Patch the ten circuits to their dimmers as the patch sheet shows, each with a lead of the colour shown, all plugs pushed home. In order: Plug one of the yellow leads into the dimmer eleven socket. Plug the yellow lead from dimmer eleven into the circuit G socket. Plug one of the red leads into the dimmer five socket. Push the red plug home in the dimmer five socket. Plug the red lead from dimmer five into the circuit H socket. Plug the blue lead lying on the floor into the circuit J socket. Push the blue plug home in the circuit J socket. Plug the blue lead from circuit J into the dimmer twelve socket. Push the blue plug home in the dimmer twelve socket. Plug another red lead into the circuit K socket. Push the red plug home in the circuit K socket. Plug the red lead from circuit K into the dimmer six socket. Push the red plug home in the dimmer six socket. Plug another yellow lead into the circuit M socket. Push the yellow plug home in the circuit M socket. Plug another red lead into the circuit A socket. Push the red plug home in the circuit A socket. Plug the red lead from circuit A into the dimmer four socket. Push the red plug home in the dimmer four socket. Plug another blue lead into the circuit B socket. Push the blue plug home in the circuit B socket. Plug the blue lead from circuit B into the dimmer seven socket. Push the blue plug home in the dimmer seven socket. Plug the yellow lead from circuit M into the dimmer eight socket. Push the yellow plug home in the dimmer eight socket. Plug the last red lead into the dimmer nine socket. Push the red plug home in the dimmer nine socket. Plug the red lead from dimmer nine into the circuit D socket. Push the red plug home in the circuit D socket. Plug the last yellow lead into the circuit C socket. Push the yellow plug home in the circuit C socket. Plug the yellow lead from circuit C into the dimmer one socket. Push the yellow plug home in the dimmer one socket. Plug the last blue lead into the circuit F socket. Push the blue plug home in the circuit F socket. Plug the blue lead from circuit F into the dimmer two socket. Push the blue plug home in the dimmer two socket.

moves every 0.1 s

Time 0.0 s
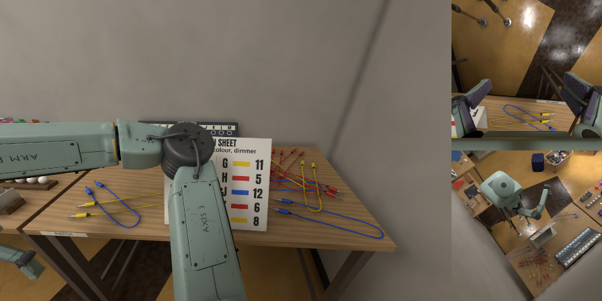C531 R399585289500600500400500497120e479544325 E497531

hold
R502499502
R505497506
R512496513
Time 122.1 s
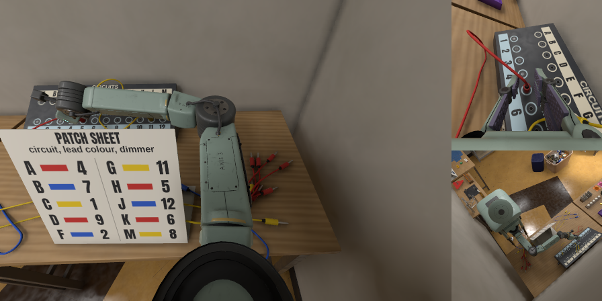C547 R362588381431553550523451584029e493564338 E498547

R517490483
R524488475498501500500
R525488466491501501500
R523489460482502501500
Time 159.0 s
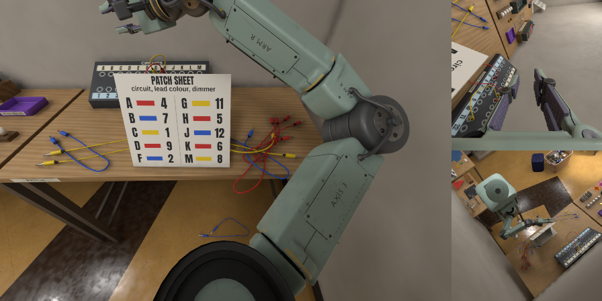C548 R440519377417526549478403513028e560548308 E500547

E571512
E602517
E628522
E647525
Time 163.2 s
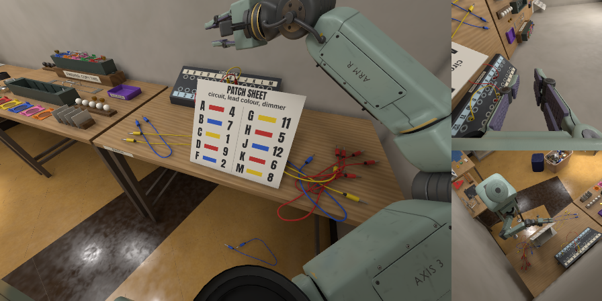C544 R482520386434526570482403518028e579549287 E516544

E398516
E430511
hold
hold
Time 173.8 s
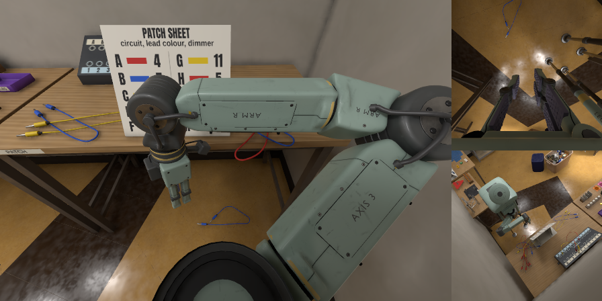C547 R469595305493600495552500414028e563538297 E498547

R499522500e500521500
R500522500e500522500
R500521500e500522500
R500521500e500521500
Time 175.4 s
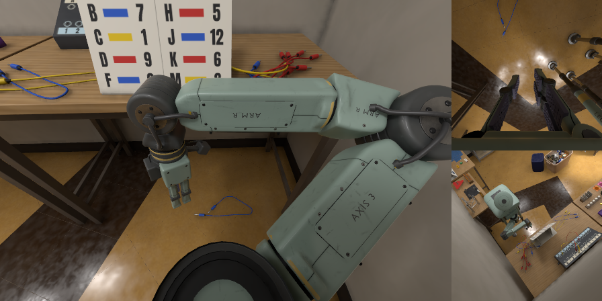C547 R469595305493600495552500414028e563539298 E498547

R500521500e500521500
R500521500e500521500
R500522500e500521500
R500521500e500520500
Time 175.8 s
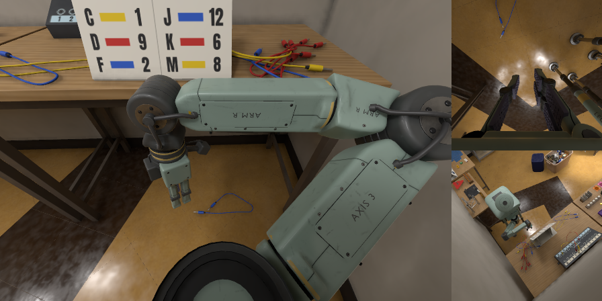C547 R469595305493600495552500414028e563538298 E498547

R500519500e500520500
R500519500e500520500
R500520500e500520500
R500521500e500521500
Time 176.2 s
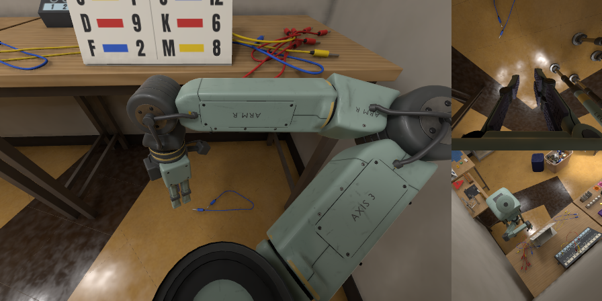C547 R469595305493600495552500414028e563538298 E498547

R500520500e500521500
R500520500e500521500
R500520500e500521500
R500517500e500520499
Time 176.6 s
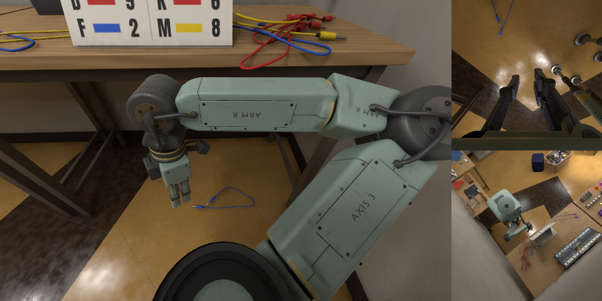C547 R469595305493600495552500414028e563539298 E498547

R500515500e500518499
R500511500e500513500
R500507500e500508500
R500504500
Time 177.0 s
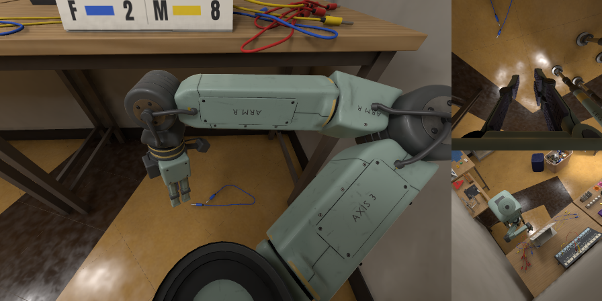C547 R469593305492600495552500414028e563538297 E498547

R500502500
hold
hold
hold
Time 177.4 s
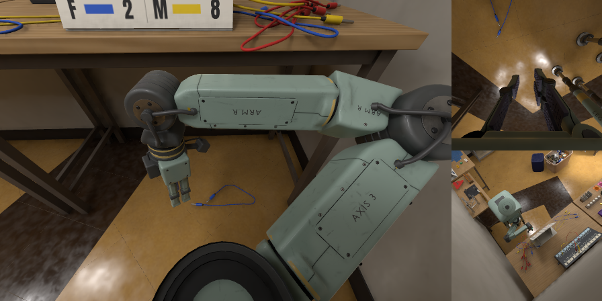C547 R469594305493600495552500414028e563538297 E498547

R500506500
R500513500
R500524502
R500534504500500501500
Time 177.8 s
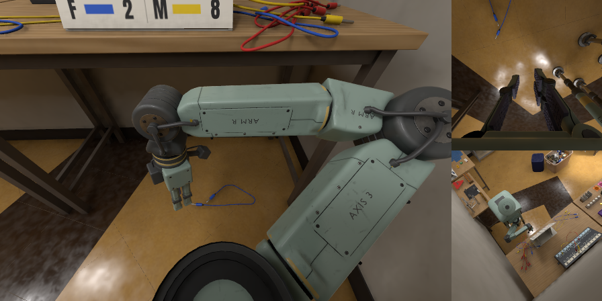C547 R469599306493600495552499414028e563539298 E498547

R499545509498501502500e503520510
R499553515495503503500e503529514
R499555521492504504500e504535514
R499554525491506505500e505539512
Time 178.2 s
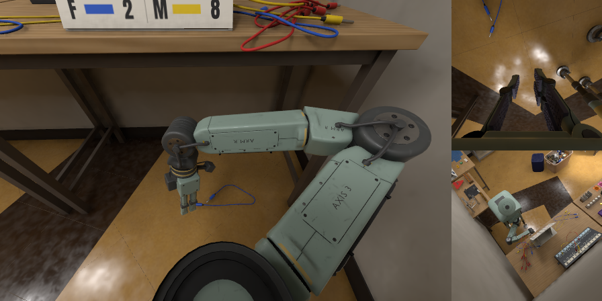C547 R468624313487598486548494412028e564551304 E498547

R499554530491508506500
R500551533491509506500
R501551535492510505500
R501549536494511504500
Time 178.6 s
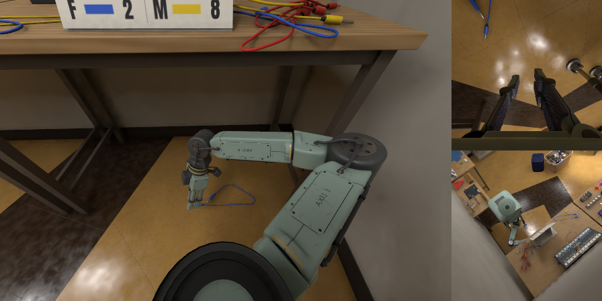C547 R469647328476594475536485408028e565569308 E498547

R501548537496512503500
R502549537498513502500e495534505
R503550537499514502500e493537504
R503551536500514502500
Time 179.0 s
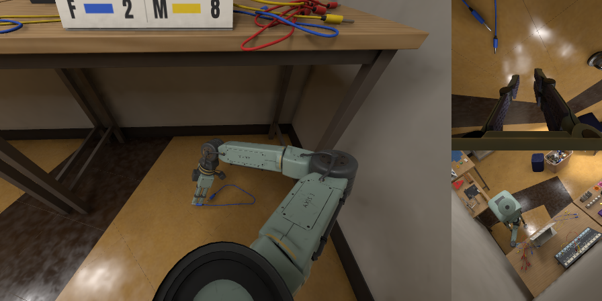C547 R470669343468592476519481404028e562584311 E498547

R504552535501513501500
R504551532502512501500
R504551529502510501500
R503549524501507501500
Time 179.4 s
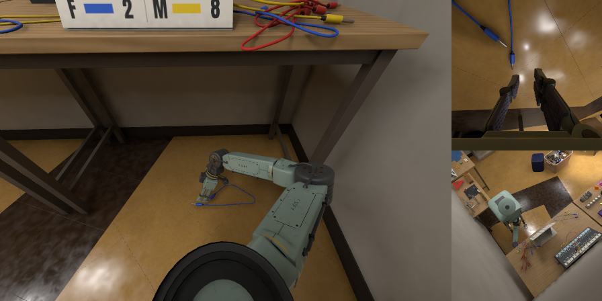C547 R471692356463591482504482402028e557598312 E498547

R502541518
R501532513
R501521508
R501514505
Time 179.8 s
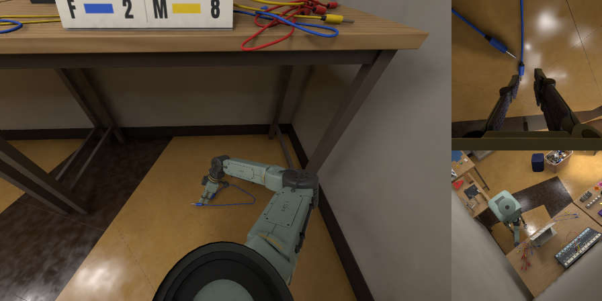C547 R472704361463591482503482402028e551607314 E498547

R501508503
R499504501
hold
R500500501
hold
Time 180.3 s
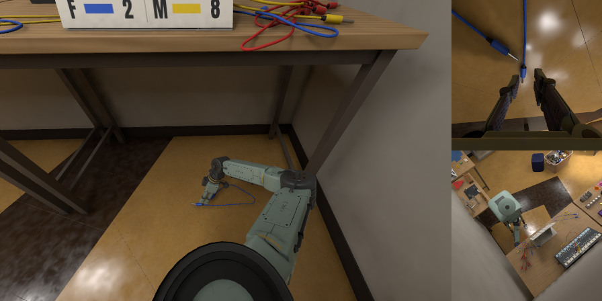C547 R472706361463591483502483402028e550608314 E498547

hold
R498503500499502502500
R496506500497504505500
R495507500496505508500
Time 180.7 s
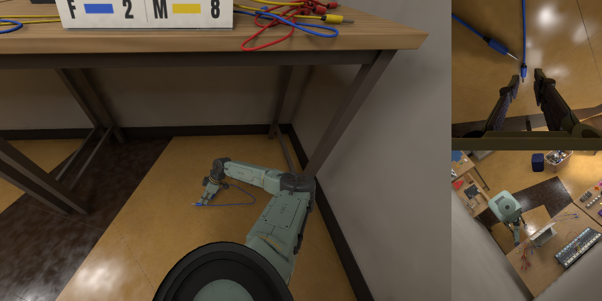C547 R471708361457589482500480402028e550610313 E498547

R495507500495505510500
R495508500494506511500
R495509500494506511500
R495512499495506510500
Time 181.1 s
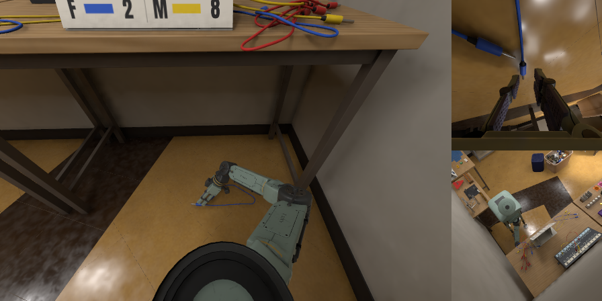C547 R469712361442579479495471404028e549620308 E498547

R494515500496505507500
R494519500498503504500
R495519500
R497515500
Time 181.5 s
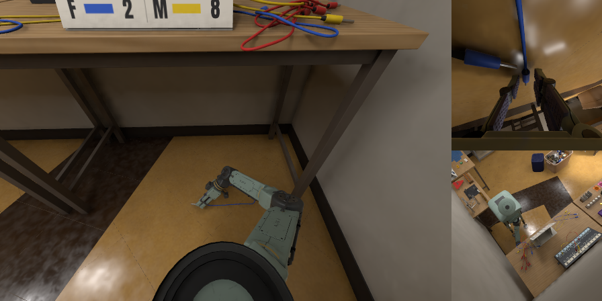C547 R466719361437575479493468405028e544627306 E498547

R498510500
R499506500
R499505498500500500472
hold
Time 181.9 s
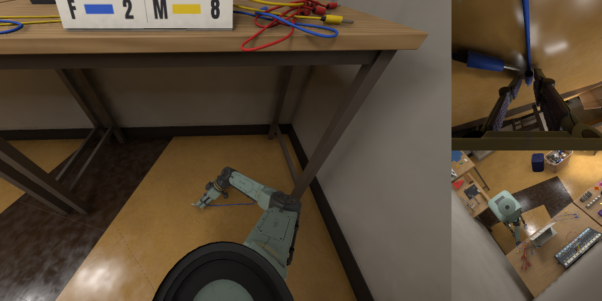C547 R466720362436575481493469405027e543628306 E498547

R499504496499499499500
R499504496
hold
hold
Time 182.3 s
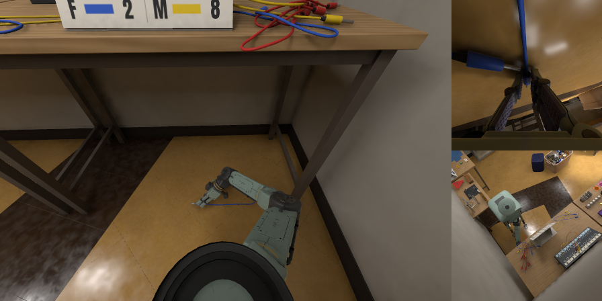C547 R466720362437575480493469405015e543628307 E498547

hold
hold
hold
hold
R500498497
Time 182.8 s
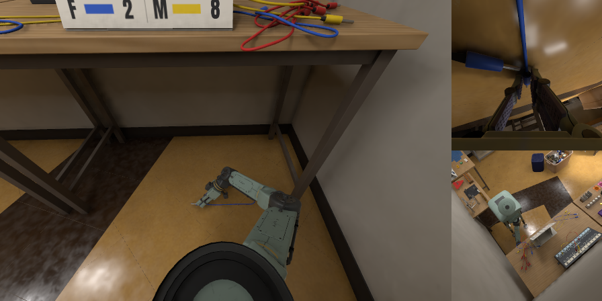C547 R466720362437575480493469405015e543628307 E498547

R500491497e505498497
R500477497500499500500e512491497
R501465495501497499500e519482499
R503454490502493498500e524473501
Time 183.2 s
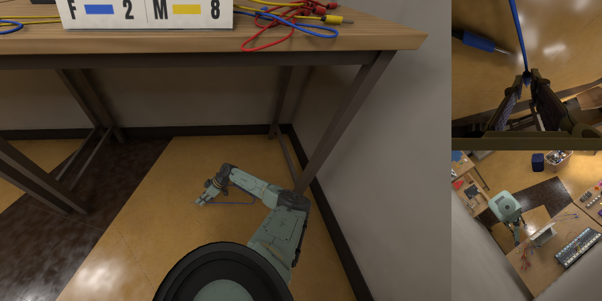C547 R466709360439576479496470405015e548624306 E498547

R504447484503489498500
R505445478504485498500
R506446473503482498500
R505447470502482498500
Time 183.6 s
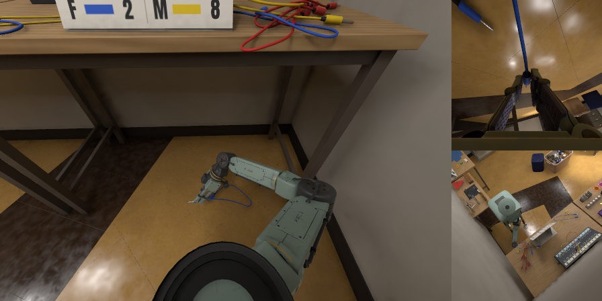C547 R468685349448580471516476404015e559608306 E498547

R504448468501483498500
R504448464501485497500e514468498
R503448463502487496500e515467495
R502448463505488495500e512463496
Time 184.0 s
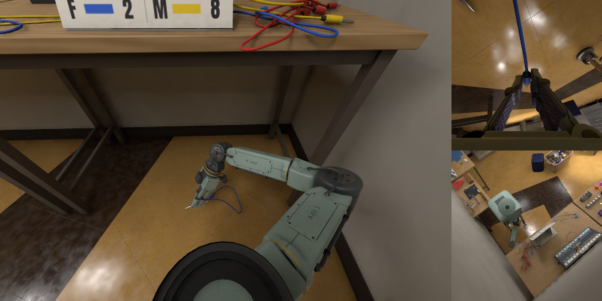C547 R470662334459584465534479409015e566593305 E498547

R501449465508489494500
R500450466511490492500
R500452469513491490500
R499451471515492489500e495447502
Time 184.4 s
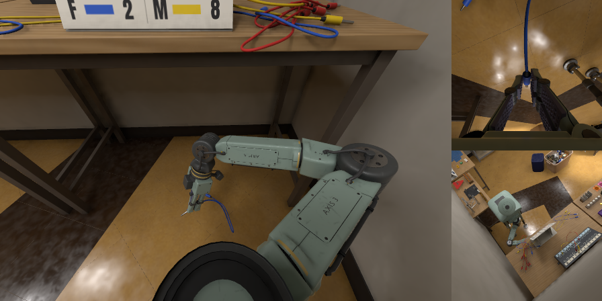C547 R470641320476594477545490411015e569572303 E498547

R499450473515493489500e491447501
R499447475513494490500e489449499
R498444477510496492500e488454496
R498440481507497494500e490462494
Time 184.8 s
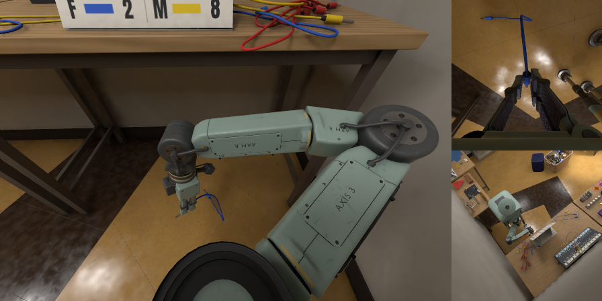C547 R469617309491599495551500414015e564549303 E498547

R499443486
R499450491500500499500
R499459496
R499471498
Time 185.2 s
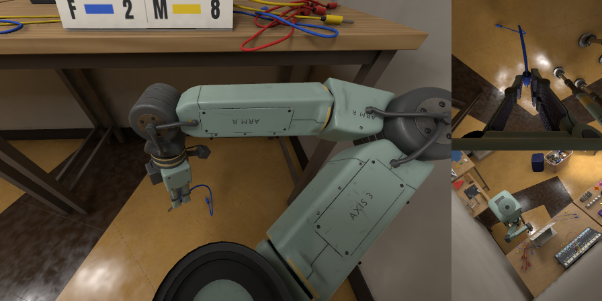C547 R469597305493600496551500414015e563539298 E498547

R499482500
R499491501
hold
R499500500
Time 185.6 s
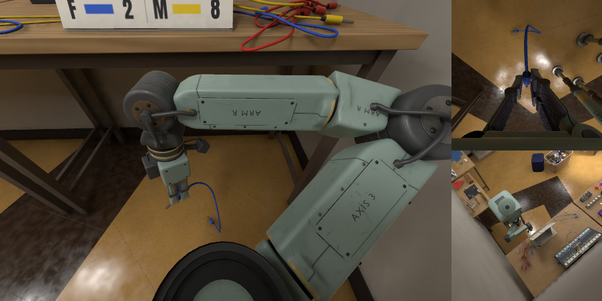C547 R469594305493600496551500414015e563538298 E498547

hold
hold
hold
hold
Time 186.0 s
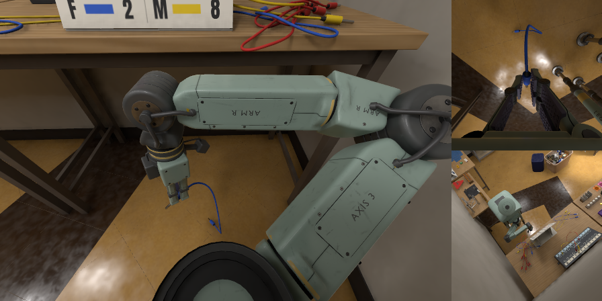C547 R469594305493600496551500414015e563538298 E498547

hold
R500499500
R500498500
R500495500e501498501
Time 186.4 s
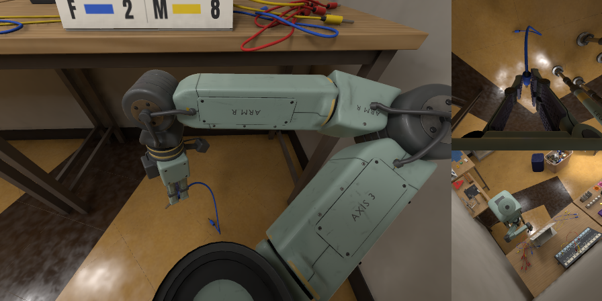C547 R469593305493600496551500414015e563538298 E498547

R500491500e501494501
R500488500e501489501
R500485500e501485500
R500483500e501483500
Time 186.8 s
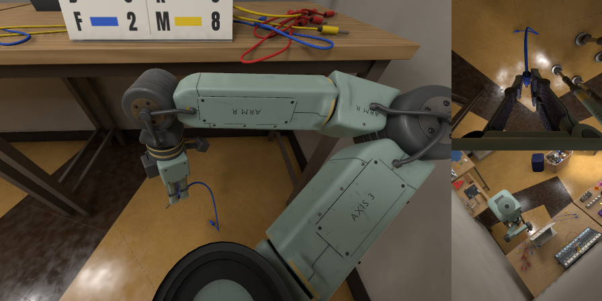C547 R469593305493600496551500414015e563539298 E498547

R500480500e501482499
R500479500e500481499
R500480500e500481500
R500481500e500481500
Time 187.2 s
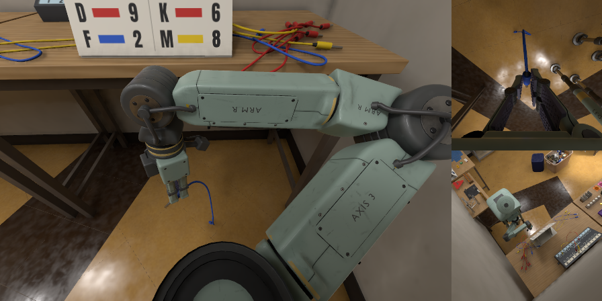C547 R469592305493600496551500414015e563539298 E498547

R500481500e501482500
R500481500e501482500
R500483500e500482500
R500483500e500482500
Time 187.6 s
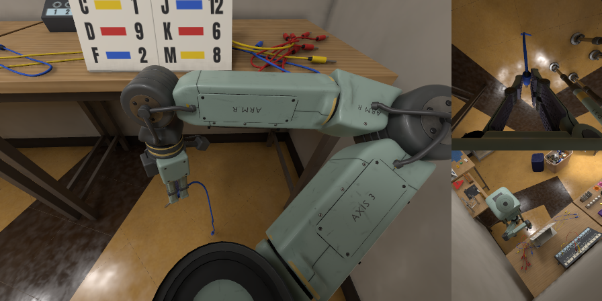C547 R469592305493600496551500414015e563539298 E498547

R500482500e500482500
R500481500e500482500
R500482500e500482500
R500483500e500482500
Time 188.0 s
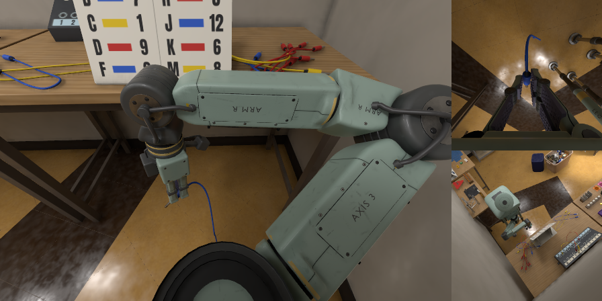C547 R469591305493600496551500414015e563539298 E498547

R500483500e500482500
R500482500e500482500
R500482500e500482500
R500483500e500482500
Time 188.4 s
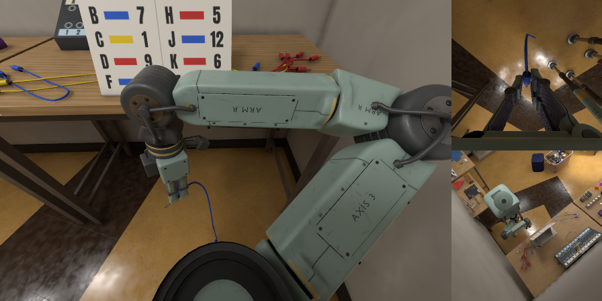C547 R469592305493600496551500414015e563539298 E498547

R500482500e500482500
R500481500e500481500
R500481500e500481500
R500482500e500482500
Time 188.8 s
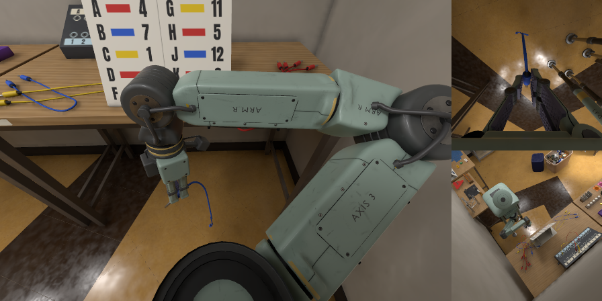C547 R469592305493600496551500414015e563538298 E498547

R500481500e500482500
R500483500e500482500
R500483500e500482500
R500481500e500481500
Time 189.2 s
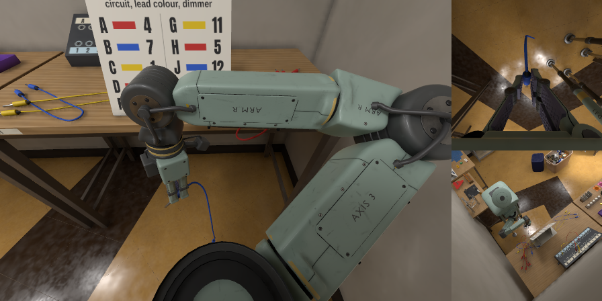C547 R469592305493600496551500414015e563539298 E498547

R500480500e500481500
R500482500e500481500
R500483500e500482500
R500482500e500483500
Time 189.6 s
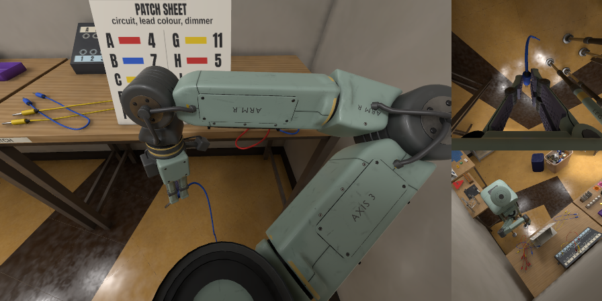C547 R469592305493600496551500414015e563538298 E498547

R500482500e500482500
R500482500e500481500
R500481500e500481500
R500481500e500481500
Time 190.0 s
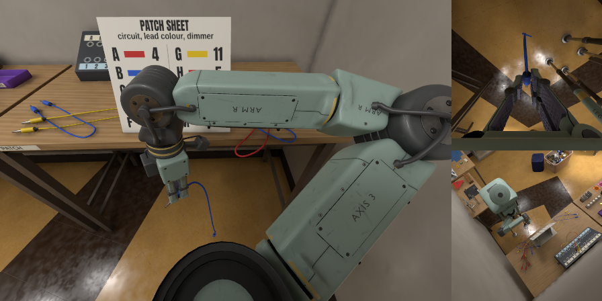C547 R469592305493600496551500414015e563539298 E498547

R500483500e500482500
R500482500e500482500
R500482500e500482500
R499482500e500482500
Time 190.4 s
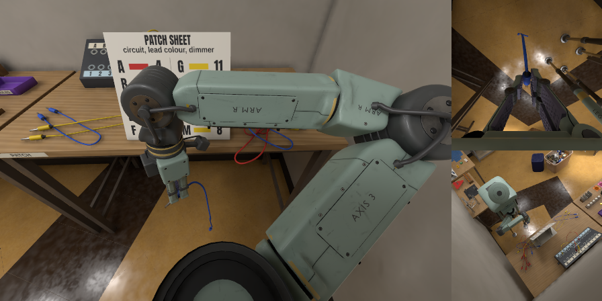C547 R469592305493600496551500414015e563539298 E498547

R500484500e500483500
R500481500e501482500
R500482500e501482500
R500482500e500482500
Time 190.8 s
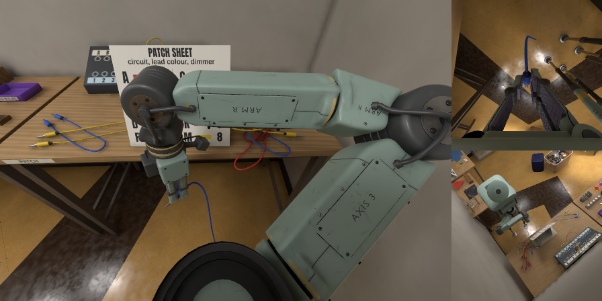C547 R469592305493600496551500414015e563539298 E498547

R500483500e500482500
R500482500e500482500
R500482500e501482500
R500483500e501482500
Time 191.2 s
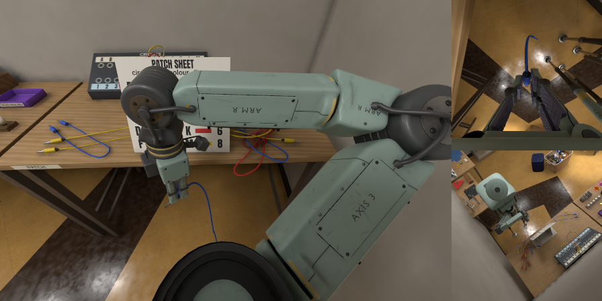C547 R469592305493600496551500414015e563539298 E498547

R500485500e501482501
R500489500e501485501
R500491500e501490500
R500494500e500495501
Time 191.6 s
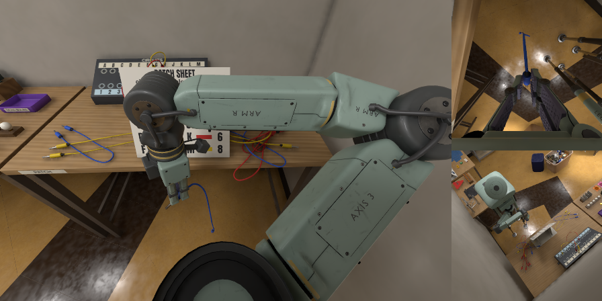C547 R469594305493600496551500414015e563539298 E498547

Re500497500
hold
hold
hold
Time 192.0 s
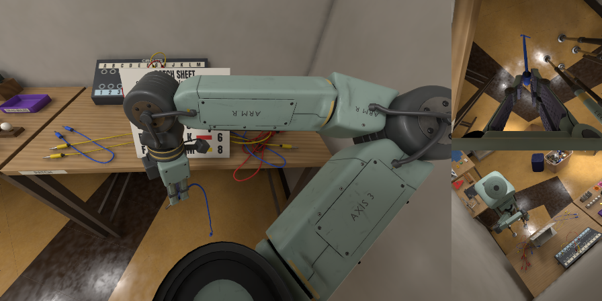C547 R469594305493600496551500414015e563538298 E498547

hold
hold
hold
hold
